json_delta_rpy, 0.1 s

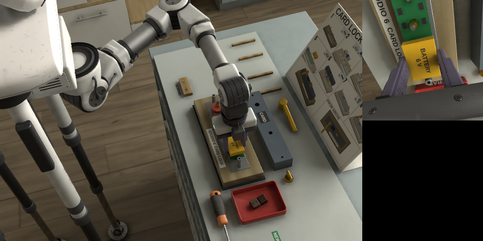R 608 -166 949, 0 1 -100, 100 0 0, 41. Base. Camera 374 -912 2013, 8 64 -77, 97 -24 -10

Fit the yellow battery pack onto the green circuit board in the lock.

{"arm": {"position": {"x": 0.0, "y": 0.1, "z": -2.1}, "rotation": {"roll": -0.3, "pitch": 0.2, "yaw": 0.0}, "grip": 0.30}}
